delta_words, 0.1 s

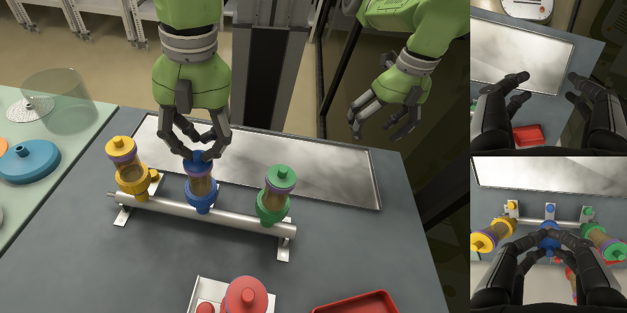R -44 286 267, -1 100 -1, 100 0 -10, 0, tips 19 -8 146, 18 5 146, -18 15 147, -18 -12 147. L 324 372 407, 1 100 -1, 100 -1 0, 60, tips 19 38 147, 18 -38 147, -18 -38 146, -18 38 147. Base. Camera 518, 3 76 65, 100 -4 0

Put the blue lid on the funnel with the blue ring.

R right 0 tipaway 0 open 38t500475501i500527501m500519500r500478500 L right 0 close 1t500500500i500500500m500500500r500500500 B500500500
